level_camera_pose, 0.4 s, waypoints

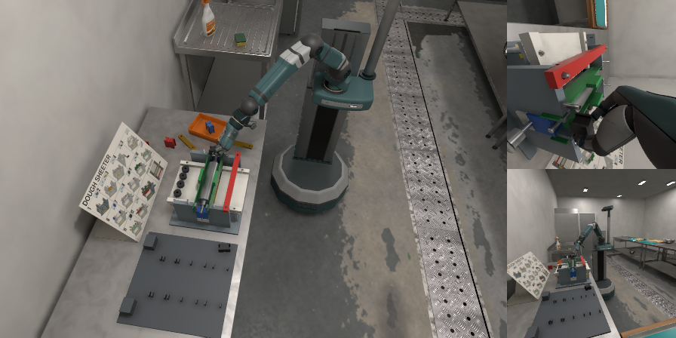R -141 1106 917, -67 73 10, -14 0 -99, 11, tips 15 28 124, 15 63 125, 7 44 63. Base. Camera 1305, 2 80 59, 100 -2 0
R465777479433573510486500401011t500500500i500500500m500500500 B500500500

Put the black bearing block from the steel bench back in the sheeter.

R465780480433573510486500401000t501511497i501491497
